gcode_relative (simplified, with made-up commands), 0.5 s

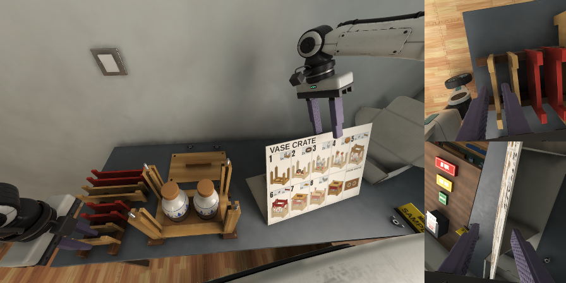R 400 -440 279, -47 -29 -83, 86 5 -50, 52. L 304 316 86, 0 0 -100, 99 -14 0, 22. Base. Head -12 46. Camera 149 -17 580, 68 -15 -72, -21 -98 0

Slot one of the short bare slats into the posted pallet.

T1 G91 G1 X0.0 Y0.7 Z-23.6 A0.3 B-0.4 C0.1 S49.8
T2 G91 G1 X-0.9 Y0.1 Z-9.5 A0.0 B0.0 C0.0 S3.6
